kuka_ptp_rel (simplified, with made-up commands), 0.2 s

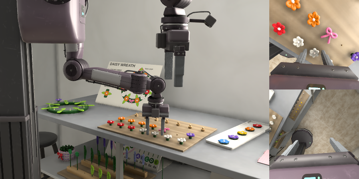R joints -31 120 23 122 -67 16 139, 393 -329 330, 0 0 -100, 0 -100 0, 110. L joints -2 -2 -21 86 26 -85 76, 420 113 31, 0 0 -100, 99 -16 0, 50. Torso joints 850. Base. Camera 236 -1038 434, 8 98 -18, 100 -8 1

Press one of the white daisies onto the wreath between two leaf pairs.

L: PTP_REL {A1 0.03, A2 -0.31, A3 0.34, A4 -0.74, A5 -0.18, A6 0.68, A7 -0.14}
